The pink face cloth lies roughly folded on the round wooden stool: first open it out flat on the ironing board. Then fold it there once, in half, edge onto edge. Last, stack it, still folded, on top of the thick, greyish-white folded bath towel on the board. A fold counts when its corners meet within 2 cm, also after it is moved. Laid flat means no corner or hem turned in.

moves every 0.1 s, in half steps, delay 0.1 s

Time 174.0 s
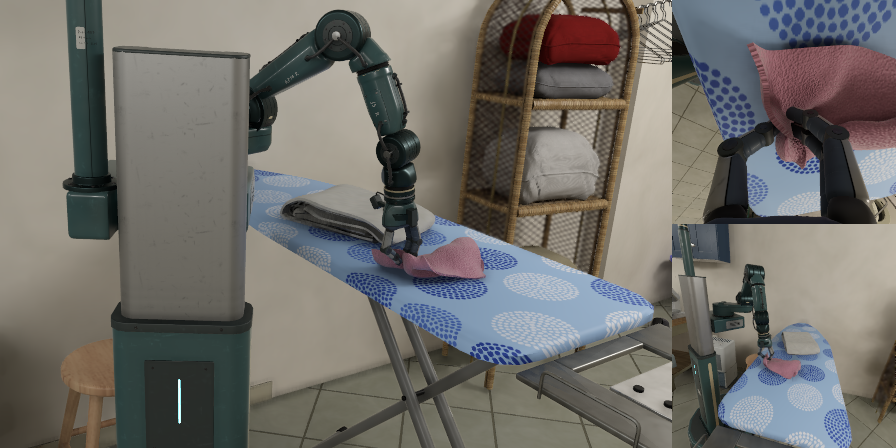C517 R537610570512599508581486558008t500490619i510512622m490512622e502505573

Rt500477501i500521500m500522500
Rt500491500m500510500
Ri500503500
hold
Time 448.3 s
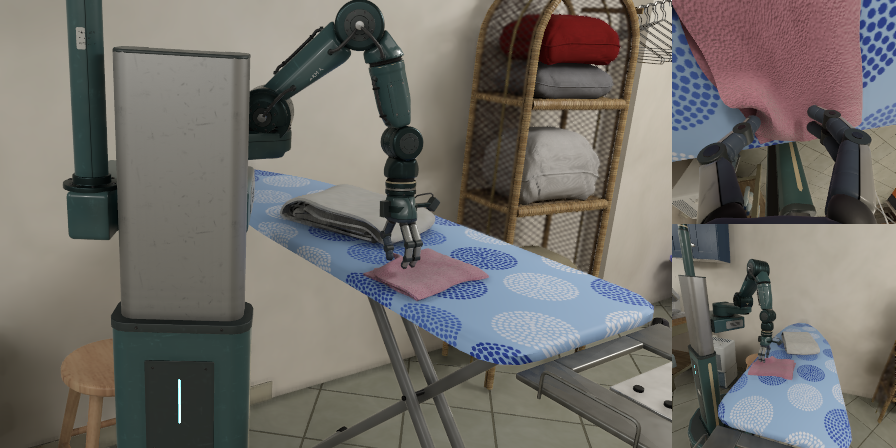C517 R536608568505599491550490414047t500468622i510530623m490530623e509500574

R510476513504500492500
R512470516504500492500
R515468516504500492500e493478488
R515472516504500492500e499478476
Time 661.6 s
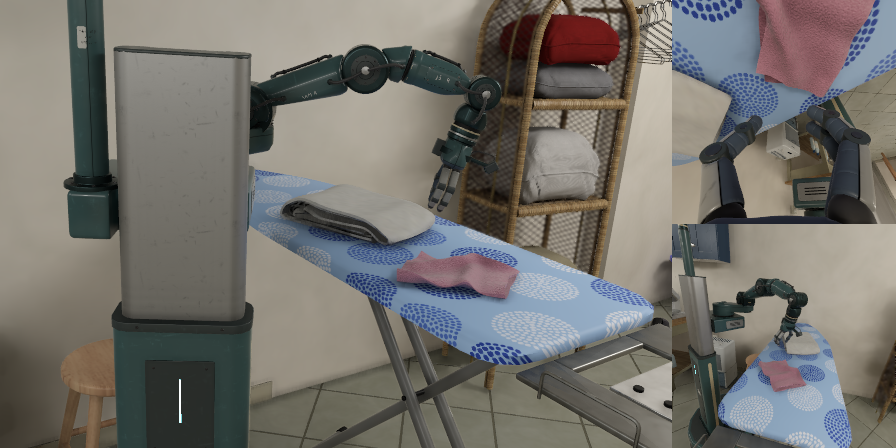C517 R553582582478597498498498400045t500470622i510529623m490530623e506516584

R491502485496512442500
R491504482495514441500
R491504482494514444500
R493504485495512451500
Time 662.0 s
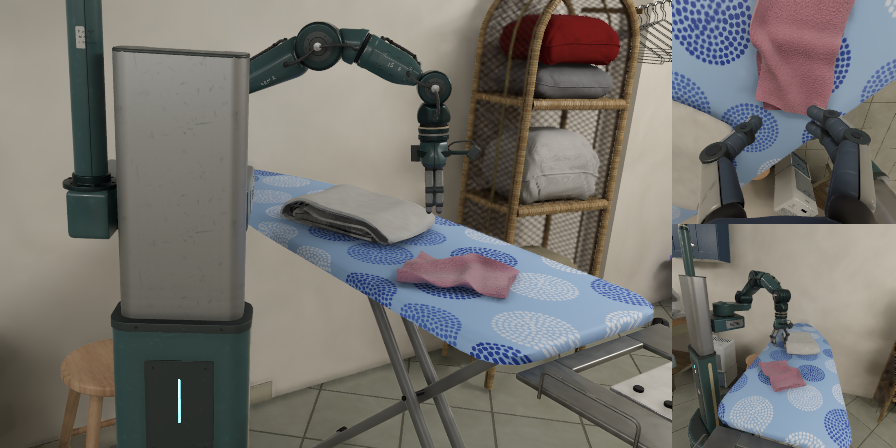C517 R552583578520598496487498401045t500470622i510529623m490530623e484508585

R497504490495508461500
R500502493498506471500
R499502496499504483500
hold
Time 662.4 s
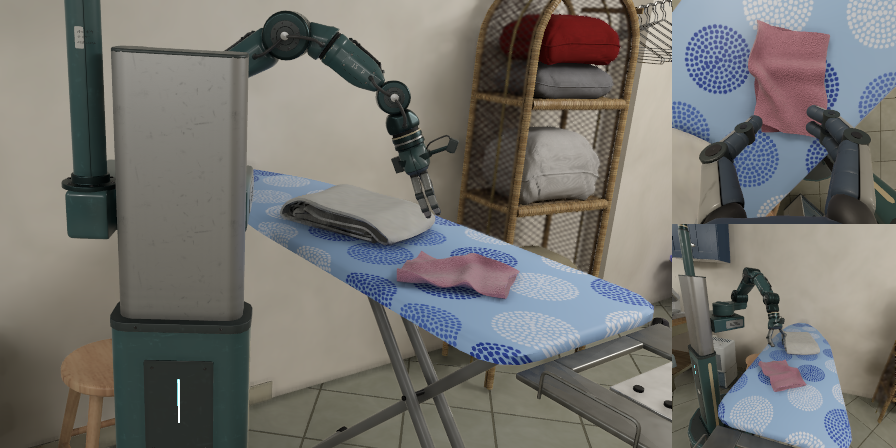C517 R551584576545589491480500402045t500470622i510529623m490530623e475506584

hold
hold
hold
hold
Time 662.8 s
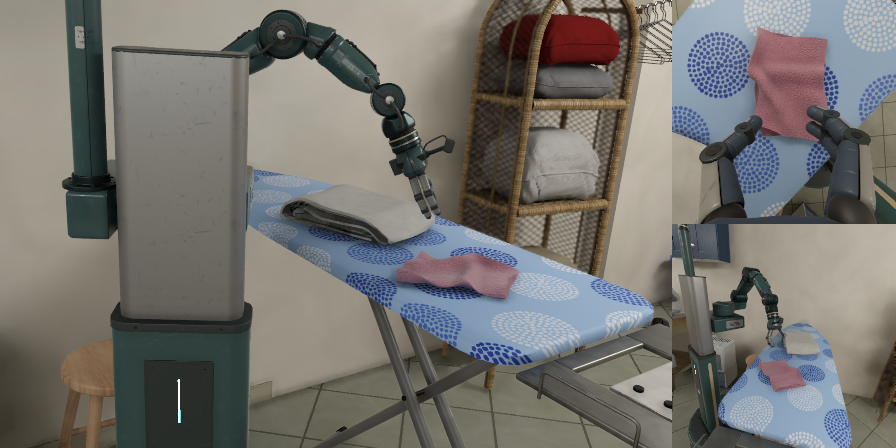C517 R551584576546588491480500402045t500470622i510529623m490530623e475506584

R503500498
hold
hold
hold
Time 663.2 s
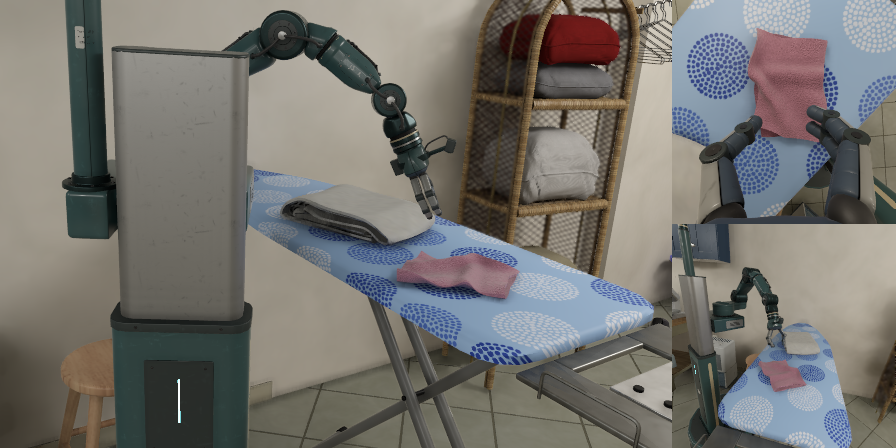C517 R552584576546588491480500402045t500470622i510529623m490530623e475506584

R497510500499500506500t500496500i500504500m500504500
R493520500500498513500t500487500i500512500m500512500
R491524502501498514500t500482500i500518500m500518500
R493526500502498516500m500514500
R493526500501498517500
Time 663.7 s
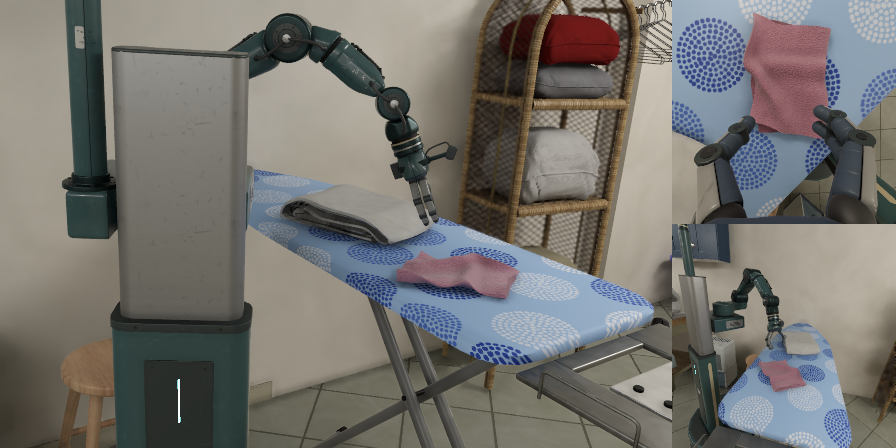C517 R550587576539592491481499402065t500460623i510539623m490539623e478508585

R490526500501500517500
R490526500501500517500
R491526502501498517500
R491526502501498514500
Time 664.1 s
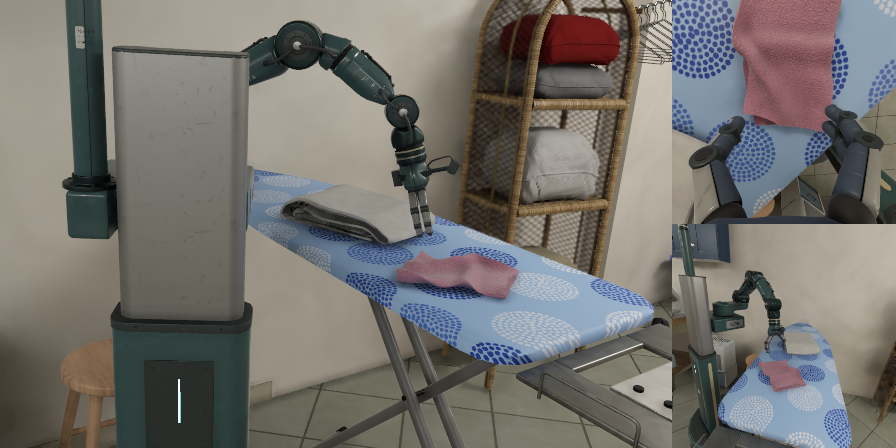C517 R548593577527596492482497402081t500452622i510547623m490547623e483511585

R492526499501498514500
R490526500501498517500
R490526500501498517500
R493526500499498516500
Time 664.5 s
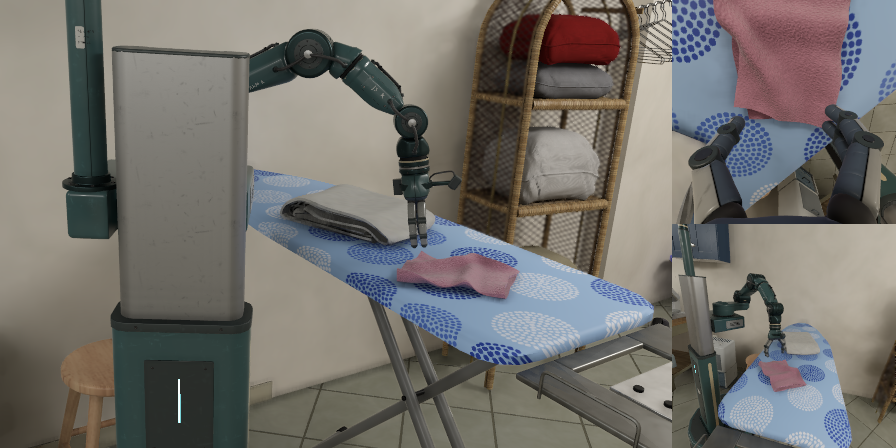C517 R546600577513599493484495401081t500452622i510548623m490547623e490515585

R491526502501500514500
R490524500502500516500
R490520500501498514500
R494512499
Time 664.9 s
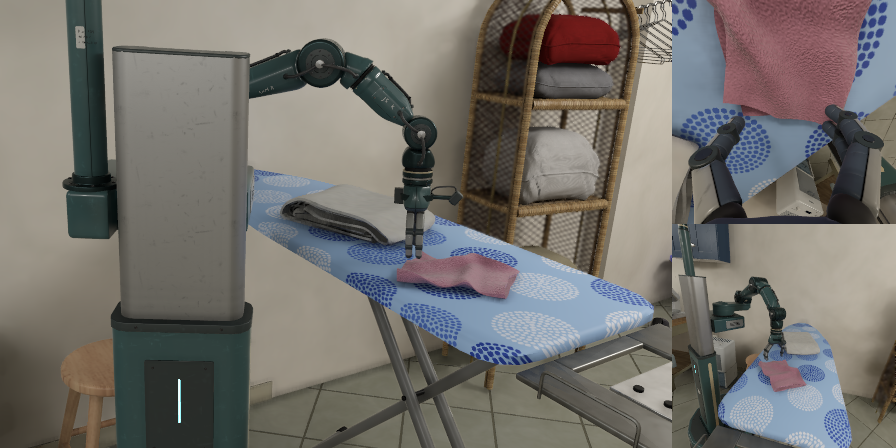C517 R544606577501600494486494401081t500452622i510548623m490547623e495519585

R497504500500500503500
hold
hold
R499498498
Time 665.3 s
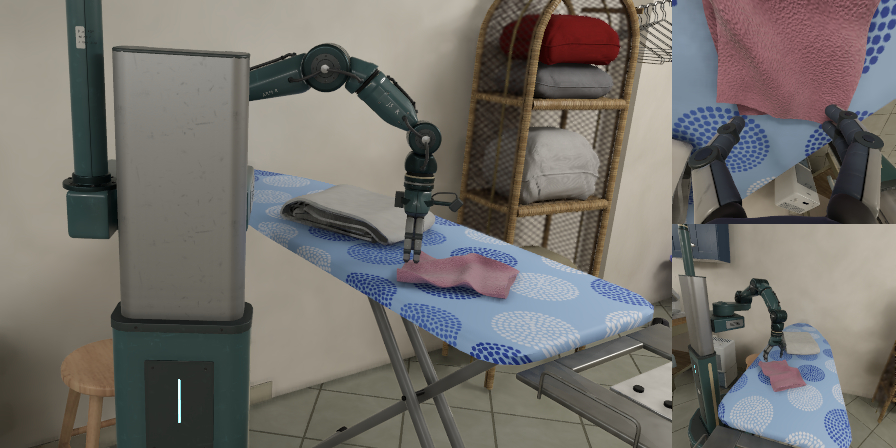C517 R544607577499600494486493401081t500452622i510548623m490547623e496520585

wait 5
R498500501
hold
hold
hold
R497508500500498500500
R498518501
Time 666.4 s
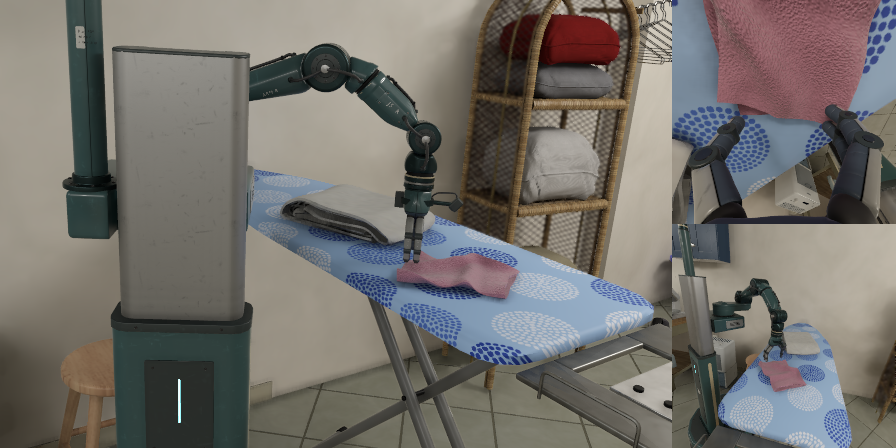C517 R544607578499600494486493401081t500452622i510548623m490547623e496520585

R500522503500496500500
R501522502
R498524501499496498500
R498520501e500520500
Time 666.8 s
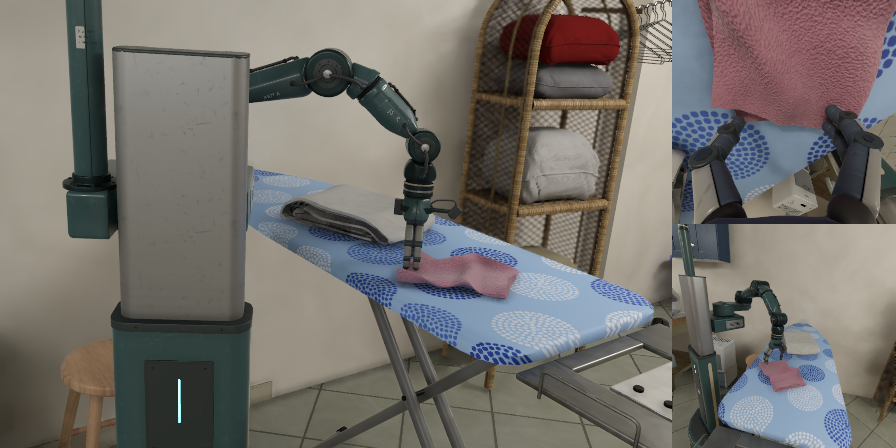C517 R544612578499600493489493401081t500452622i510548623m490547623e497523585

R498510501500498500500
hold
R500504500
hold
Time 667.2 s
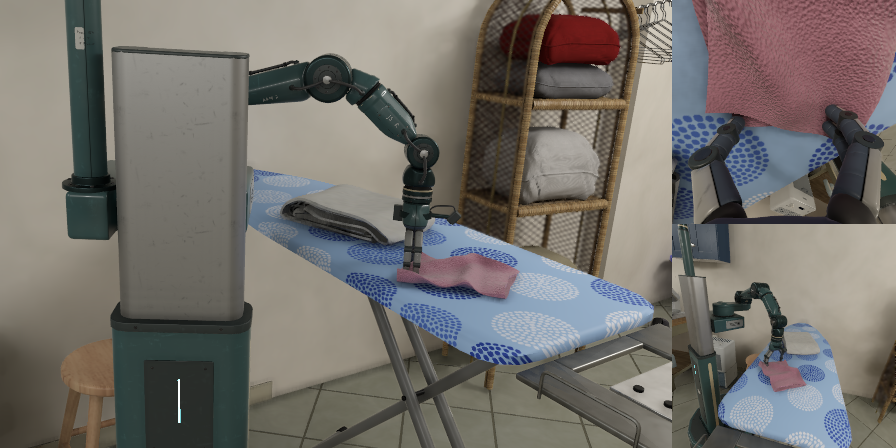C517 R544614578499600493490493401081t500452622i510548623m490547623e497525585

Rt500496500i500504500m500504500
R498504497500502500500t500489499i500510500m500511499
R498504494502504499500t500488499i500511500m500512499
R496504495t500489499i500509500m500510499
R496504495500504500500t500492498i500506499m500506499
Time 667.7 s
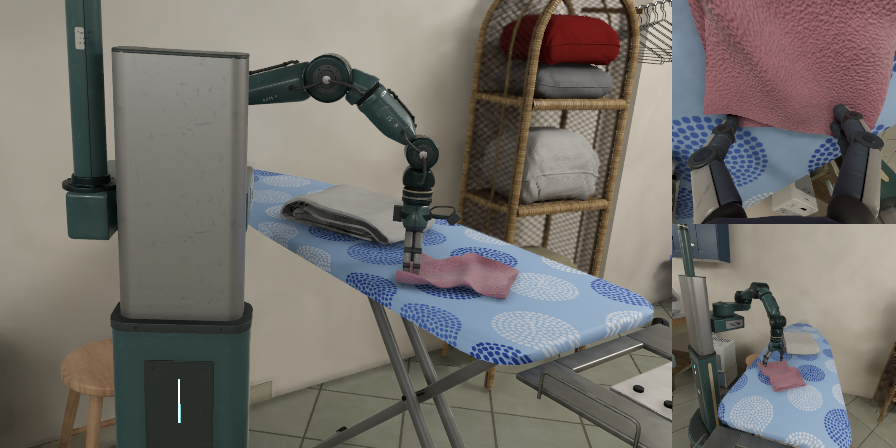C517 R543614577500600495489495401101t500442622i510558623m490558623e497525584

R496504495m500502500
R496504495498504501500i500501500m500497501
R496502495t500498500m500496501
R495502494501502502500t500507502i500498501m500496501
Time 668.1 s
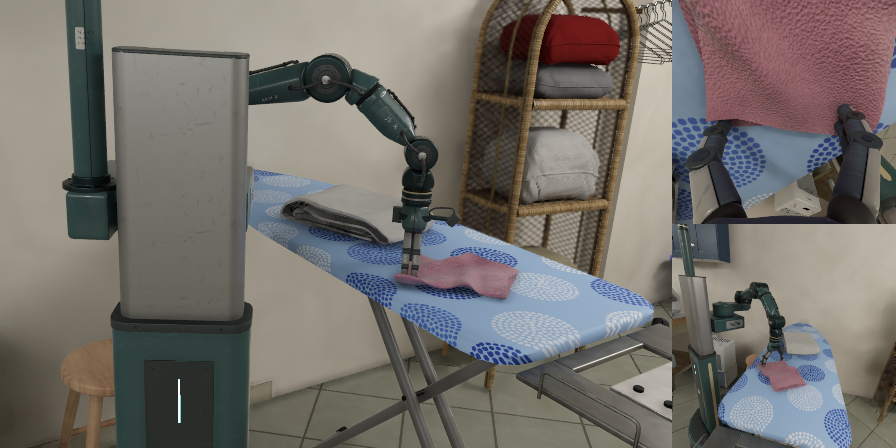C517 R543615576500600495486495401106t500438620i510559623m490558623e497525584

Rt500515504i500493502m500493502
R498502497500502500500t500522504i500488503m500488503
Rt500523503i500485503m500485503
Rt500517502i500488502m500489502
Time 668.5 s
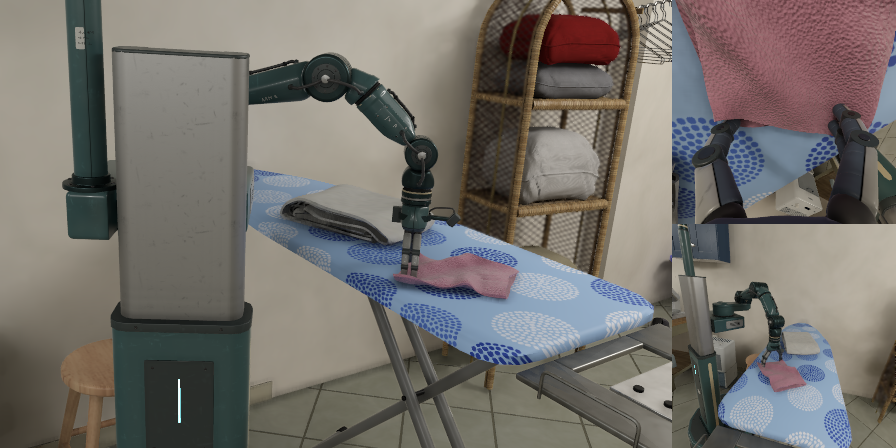C517 R543614576500600495485495401083t500453624i510552625m490550625e496524583

Rt500509501i500492501m500494501
Rt500502500i500497500m500499500
Rt500498499i500500499m500501499
Rt500497499m500502499
Rt500497499i500500499m500501499
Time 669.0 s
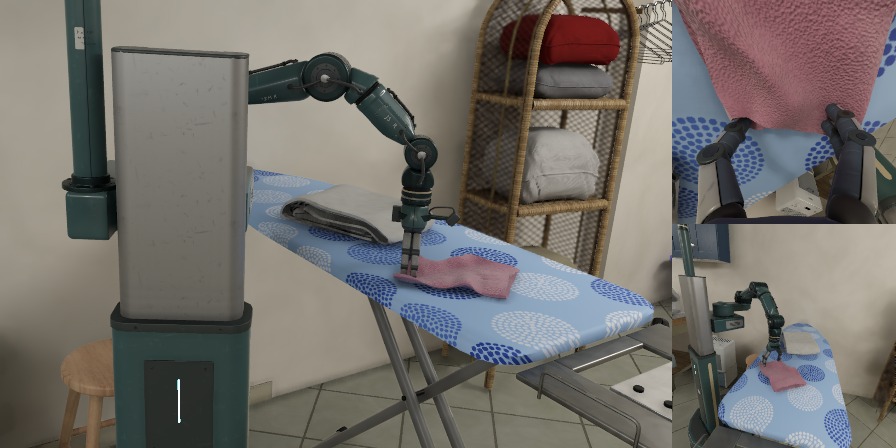C517 R543614576500600495485495401075t500458624i510549625m490547625e496524583

R498502501498498501500t500497499m500501499
R497496502496496501500t500497499i500500499m500501499
R495492504493496500500
R492488503491496502500m500501499
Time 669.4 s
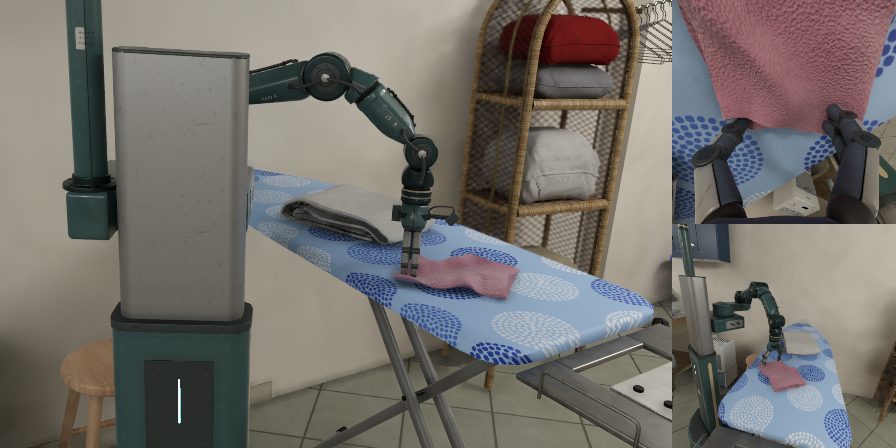C517 R542613576499600492487492401078t500455623i510549624m490548624e496524584

R487484503493498500500t500499500
R484484505493500498500t500488499i500507499m500508499
R482478503497502492500
R482468503502506483500
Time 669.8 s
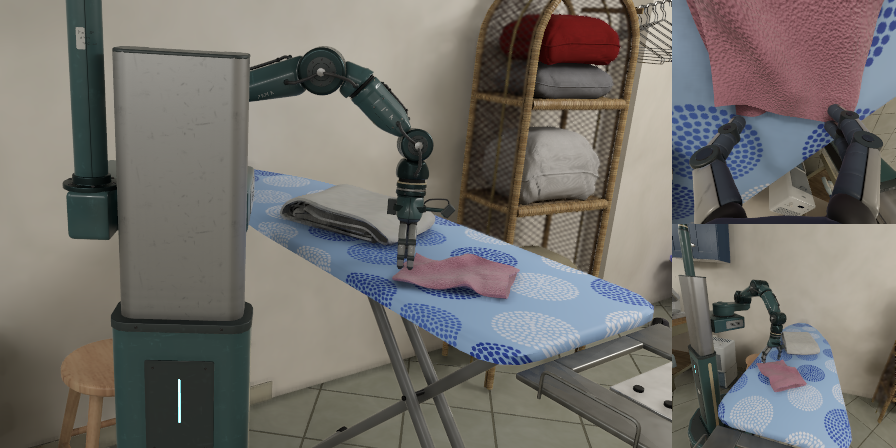C517 R540610577501599488487488402092t500447622i510553623m490553623e492520586

R482460503507510477500t500496500
R484458502508510474500i500501500
R490456500504510469500m500501500
R497452500500512464500
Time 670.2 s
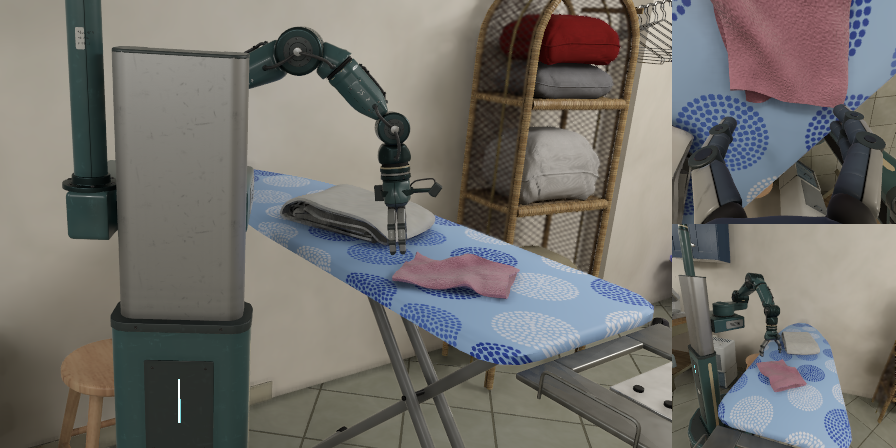C517 R537600578521597491478496402098t500443622i510556623m490556623e479511585

R502454499499510466500
R502464499499508473500
R502480499499504483500
hold
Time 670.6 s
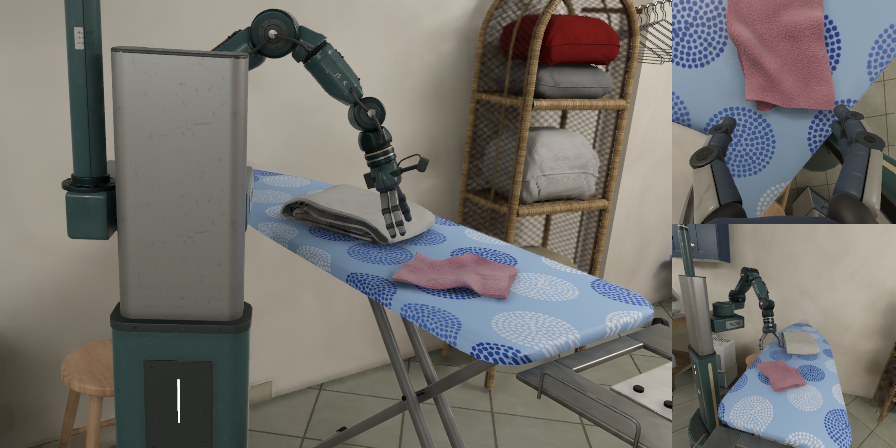C517 R537592577540591489472500404099t500443622i510556623m490556623e470505585

hold
hold
hold
hold
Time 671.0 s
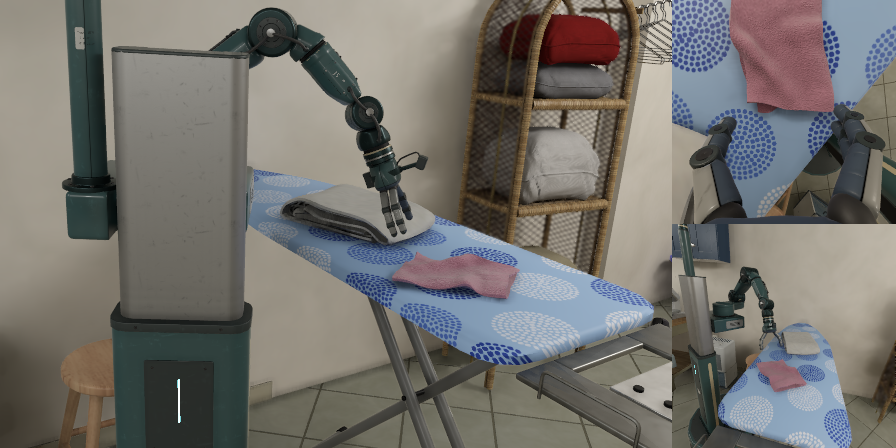C517 R538592577541591489472500404099t500443622i510556623m490556623e470506585

hold
R502500499500502500500
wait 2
R500500497500498500500t500501500i500498500m500499500
R502500499497490502500t500510500i500490500m500490500
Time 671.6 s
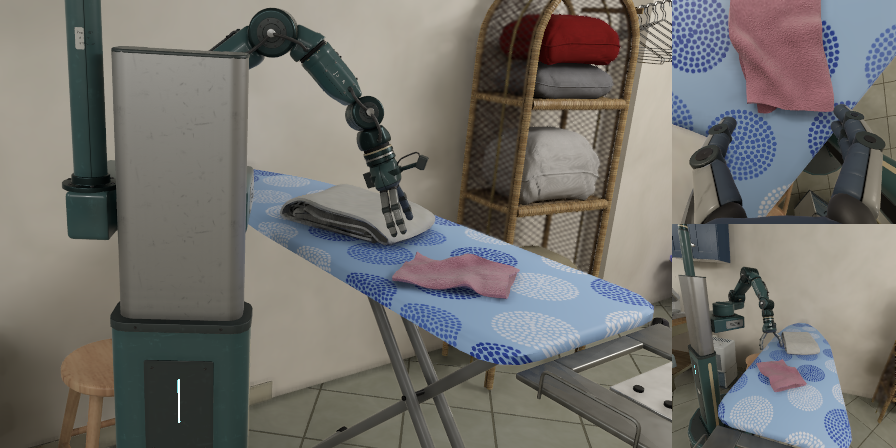C517 R538593577541591488472500404099t500443622i510556623m490556623e470506585

R503498500494480505500t500512500i500487500m500487500
R506498501489468509500t500510500i500487500m500488500
R507498502485454514500t500507500i500487500m500488500
R507500502481440517500t500505500i500487500m500488500
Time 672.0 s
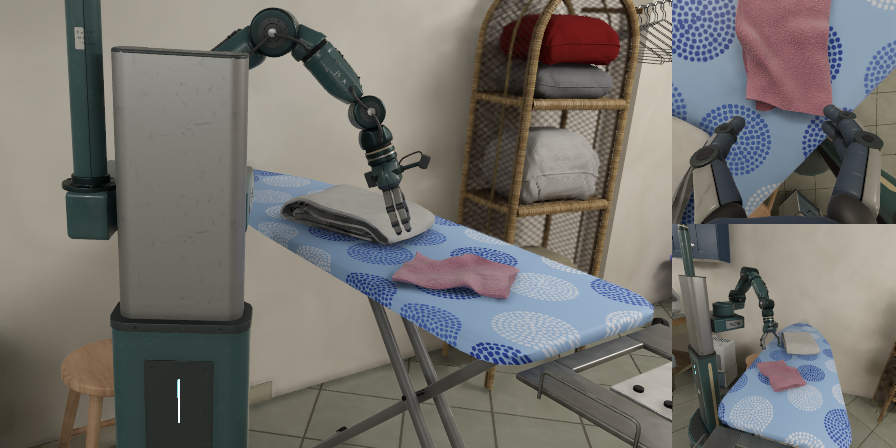C517 R538592578538592490491493401074t500454622i510542623m490543623e472506585

R510500503477430520500t500505500i500489500m500488500
R510498503477424520500t500506500i500495500m500495500e518512501
R510496503480422520500t500508500i500496500m500495500e517514499
R510498503483422521500t500509500
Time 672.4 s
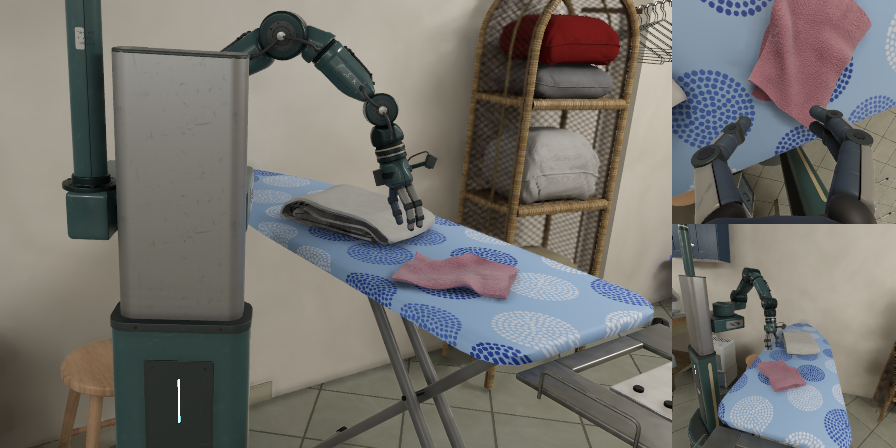C517 R540592578529596492545480413057t500460622i510531623m490532623e476508585

R510498503485420519500t500498500i500499500m500499500
R510498503486420518500t500507499i500492499m500491499
R510498503488418517500t500503500i500499500m500499500
R510498503492418516500t500505500
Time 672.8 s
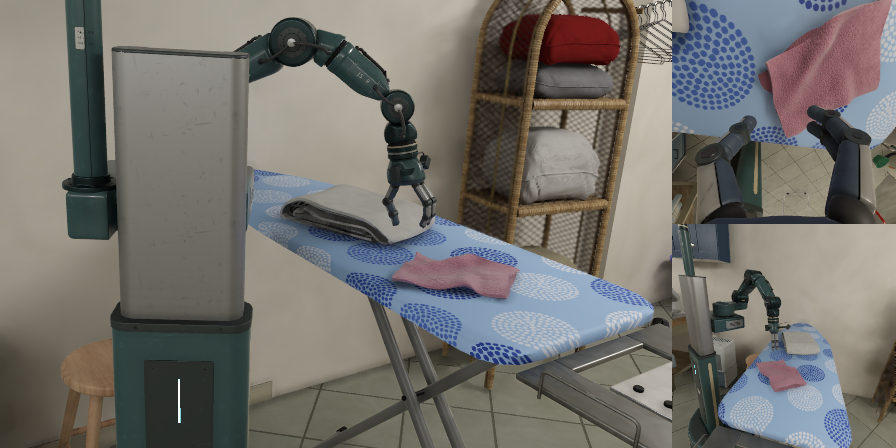C517 R542592579518598495588482457046t500467622i510527623m490527623e482510585

R510498503493418518500t500502500
R510498503495418516500
R510498503498418514500e526518498
R510500503499418511500
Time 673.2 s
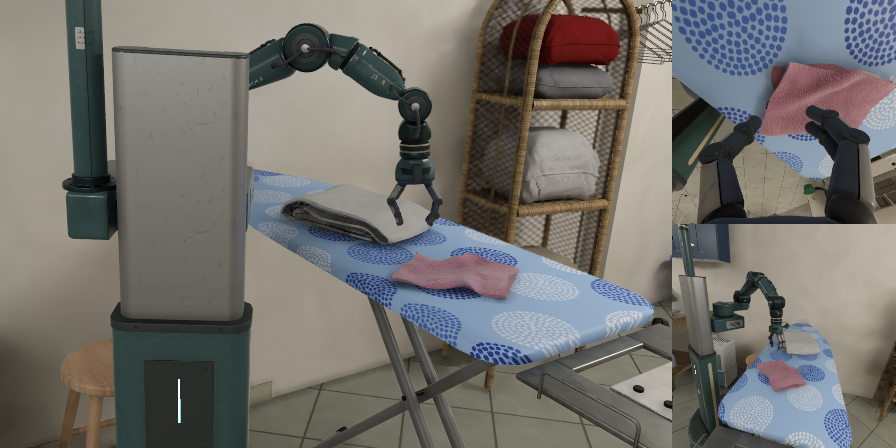C517 R544591580507600499598493518045t500469622i510529623m490529623e488513585

R509500505496418508500
R509504508494418502500
R511508511492416496500
R511510511491416492500
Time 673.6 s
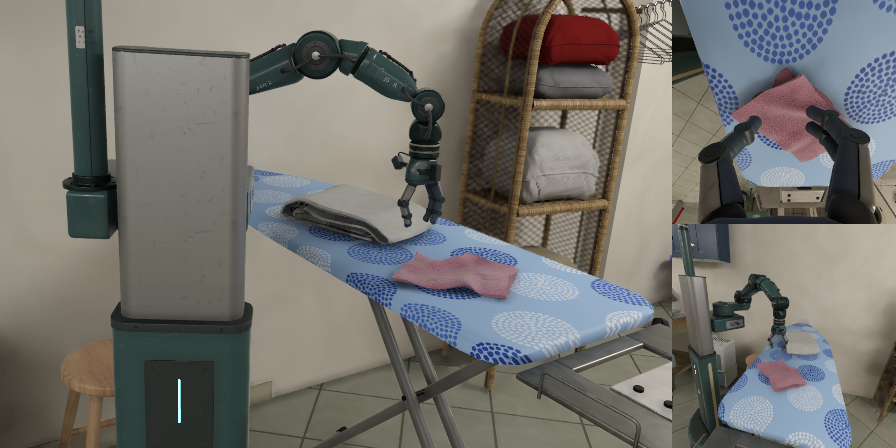C517 R547592582504600498569499573045t500470622i510529623m490529623e491515586

R511510511491418492500
R511510511488418491500
R513512513487418493500e493512510
R513512513485420491500e490512510
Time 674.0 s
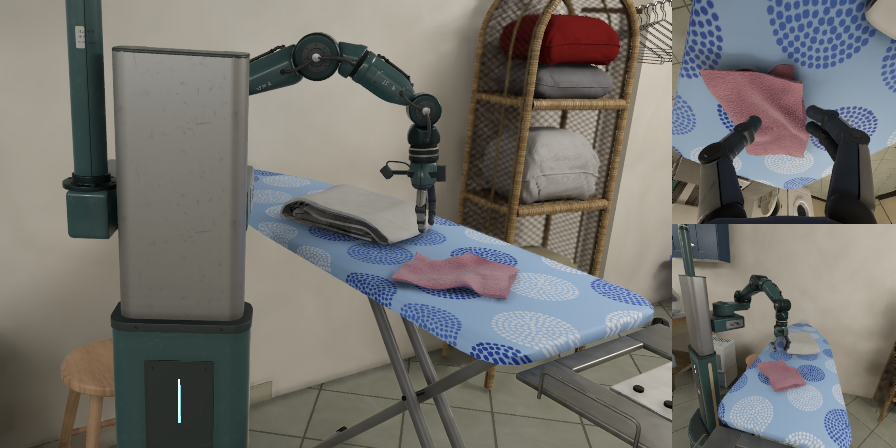C517 R550595585512599494512504599045t500470622i510529623m490529623e490516589

R513510513484420492500
R511510511481420495500
R513510510480420493500
R513510513478420494500
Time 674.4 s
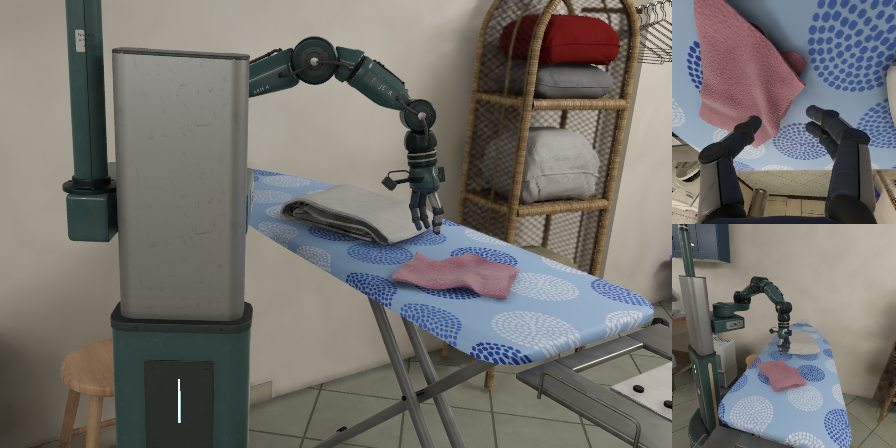C517 R553597587521597491454518587045t500470622i510529623m490529623e489518591

R511510511476424496500
R510510510478434497500e493512508
R509508508482446496500
R506506505488462497500
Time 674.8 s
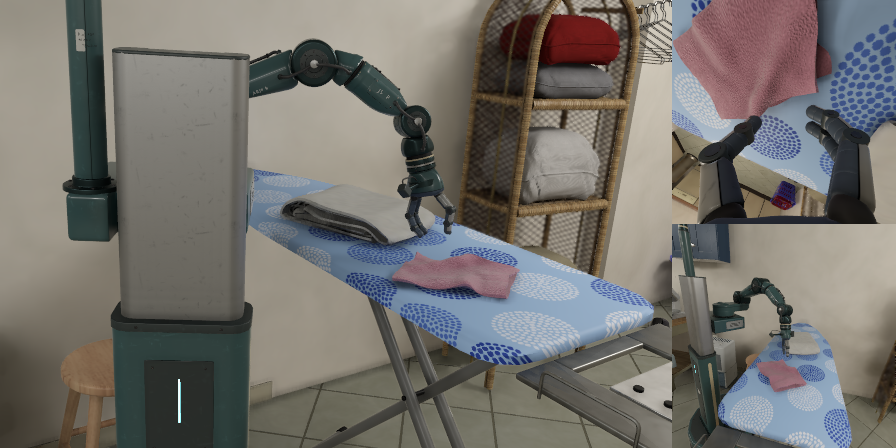C517 R556600590529595489417531547045t500470622i510529623m490529623e488520593

R504502502492474499500
R500500500
R499500498499496498500
hold
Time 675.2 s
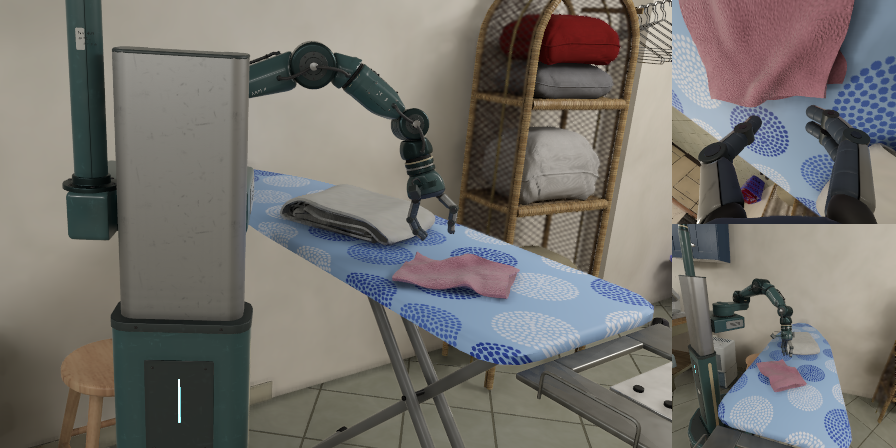C517 R557600591532594489411534531045t500470622i510529623m490529623e488520593

hold
hold
hold
R500514497
R502530496
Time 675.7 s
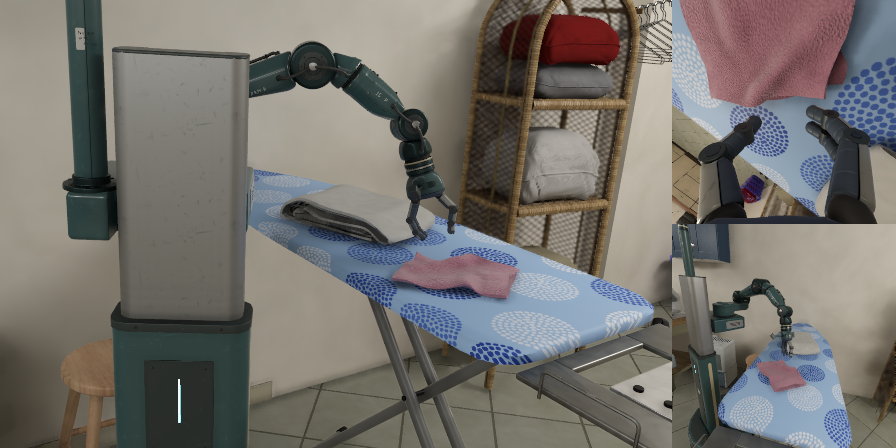C517 R557602591533594489411534530045t500470622i510529623m490529623e488520593

R504538495
R504538495
R501532494
R498524497
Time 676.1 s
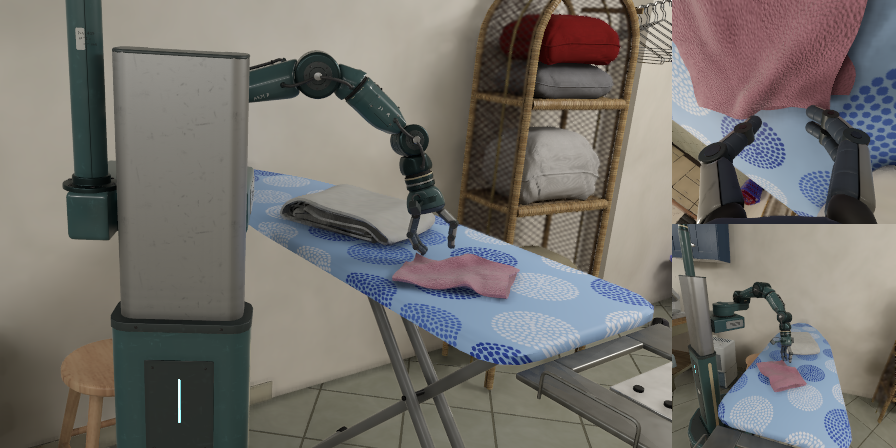C517 R558610590532594489411534530045t500470622i510529623m490529623e491525593

R493516500
R488510501
R484506502
R481502502i500502501
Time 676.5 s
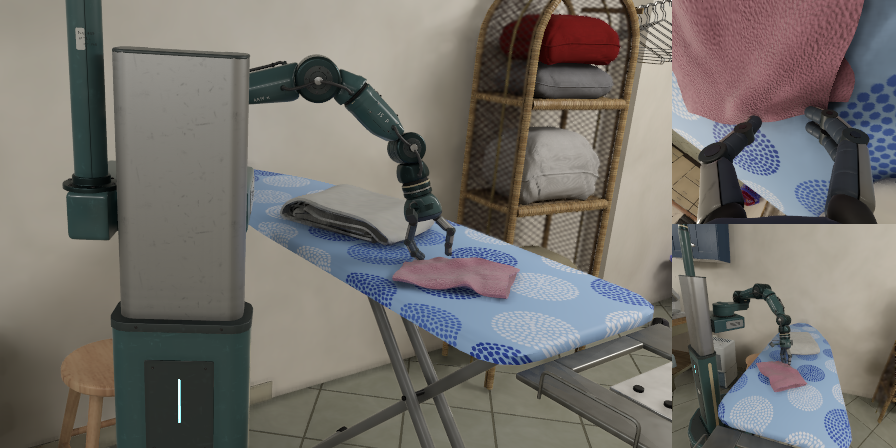C517 R556612590533594489411535530043t500470622i510526622m490529623e490526593

R484492502i500504501
R488484501i500505501
R494472499i500505501
R495462496i500502500
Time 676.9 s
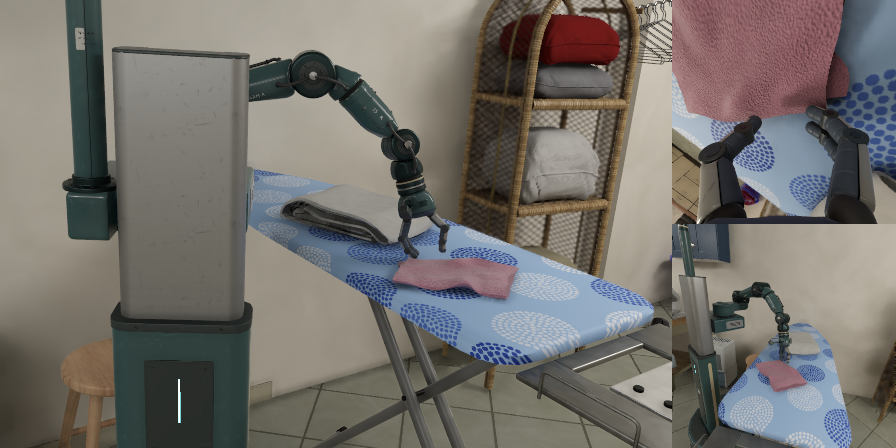C517 R553609591533594489411535530045t500470622i510530623m490529623e488523593

R485466484499500498500i500499500
R474476467498500494500
R468482459497500492500e460480478
R467484460497500492500
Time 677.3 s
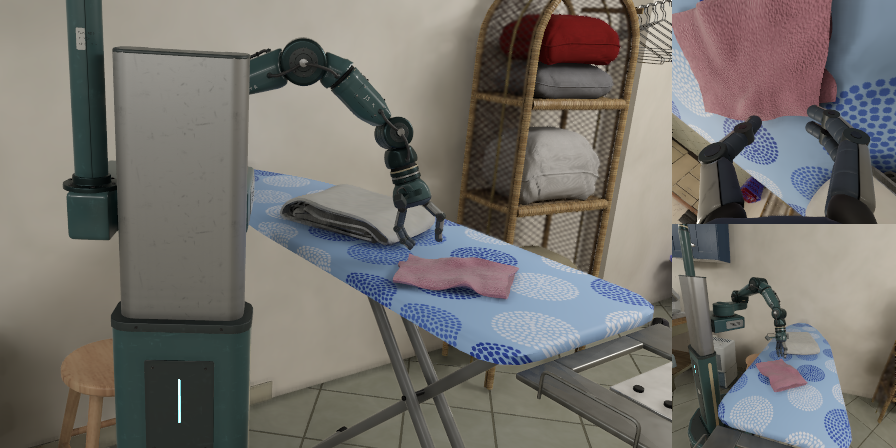C517 R548603585536592488412538530045t500470622i510529623m490529623e481517590

R470486465498500494500
R477490470498500494500
R488496484
R496498495
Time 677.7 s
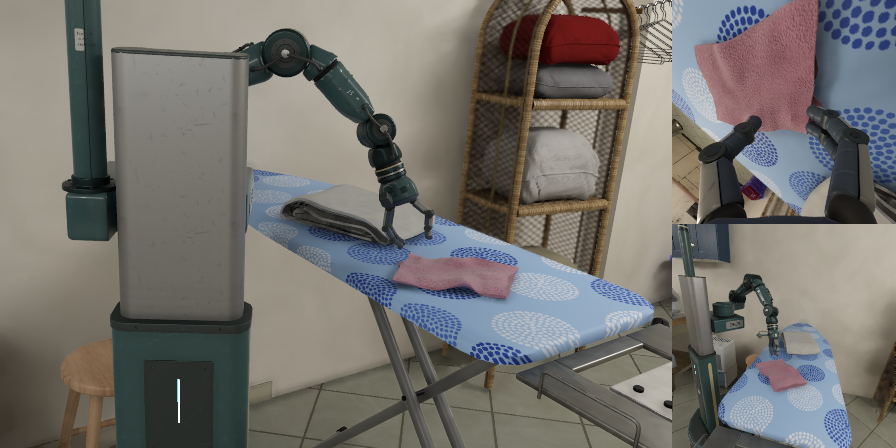C517 R544601579540591486414542529045t500470622i510529623m490529623e476514586

hold
hold
R495508496499502498500
R487516493499502496500
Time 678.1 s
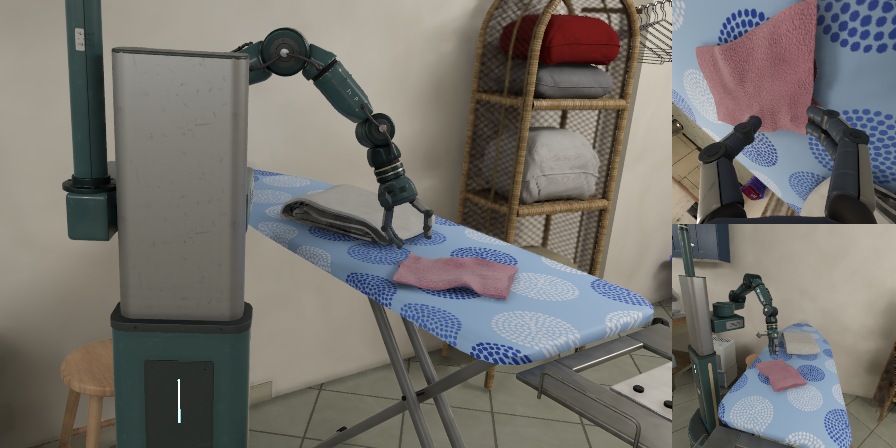C517 R543602579540590486415543529045t500470622i510529623m490529623e475514586

R484518492498500494500
R481518492498500494500
R481520492498500494500
R481520492498500494500
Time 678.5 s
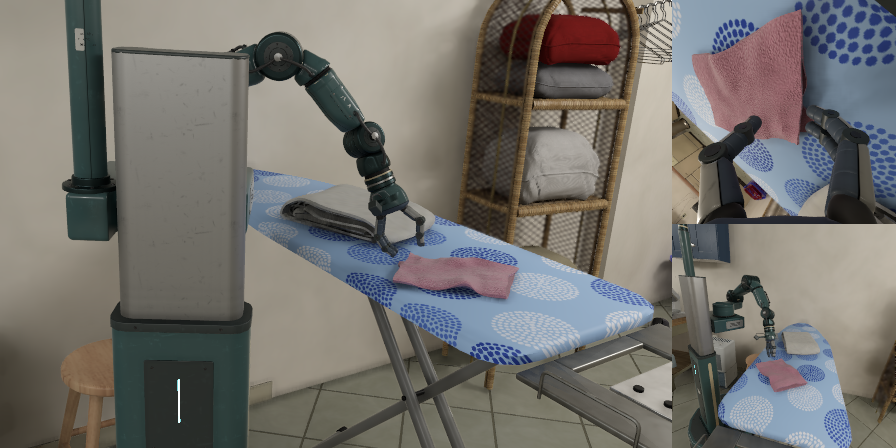C517 R539606577544588484417547529045t500470622i510529623m490529623e472517584

R484518492498500494500
R485516494
R492510496499500498500
hold
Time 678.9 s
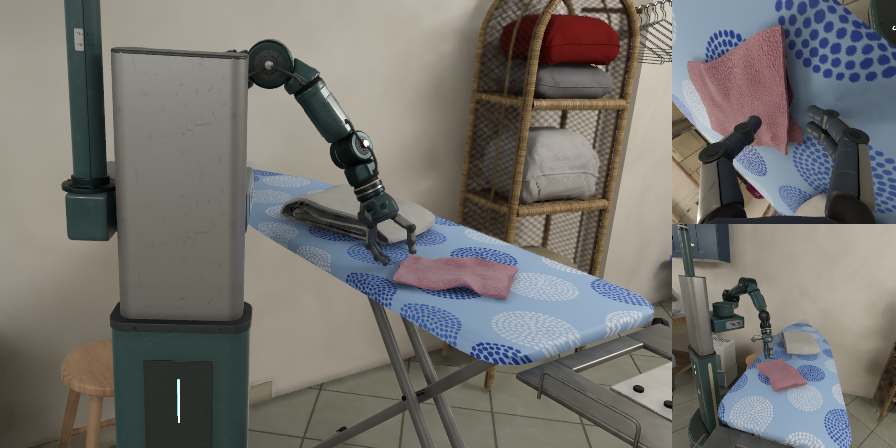C517 R536609576547587484418550528045t500470622i510529623m490529623e468520582

hold
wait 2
R501500502
hold
hold
